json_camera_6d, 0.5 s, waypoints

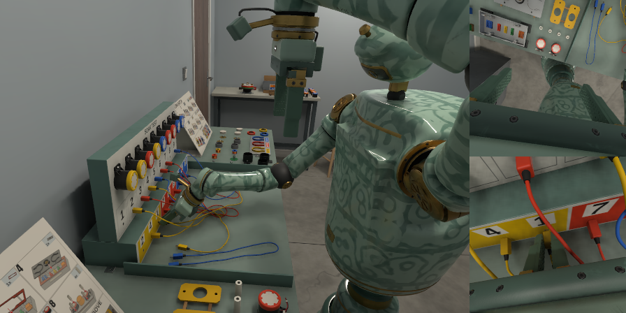R -230 208 1012, -73 62 30, 6 -38 92, 12. L 81 -63 504, -4 92 38, 0 -38 93, 110. Base. Camera 620, 4 -93 -38
{"right": {"position": [-0.230, 0.208, 1.012], "rotation": [-0.685, -0.689, -0.237, 0.063, -0.380, 0.923], "gripper": 0.012}, "left": {"position": [0.081, -0.063, 0.504], "rotation": [-0.999, -0.033, -0.017, -0.003, -0.379, 0.925], "gripper": 0.110}, "base": [0.000, 0.000, 0.000]}

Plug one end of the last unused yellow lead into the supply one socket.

{"right": {"position": [-0.238, 0.207, 1.014], "rotation": [-0.679, -0.695, -0.237, 0.066, -0.379, 0.923], "gripper": 0.000}, "left": {"position": [0.079, -0.063, 0.505], "rotation": [-0.999, -0.031, -0.016, -0.003, -0.379, 0.925], "gripper": 0.110}, "base": [0.000, 0.000, 0.000]}
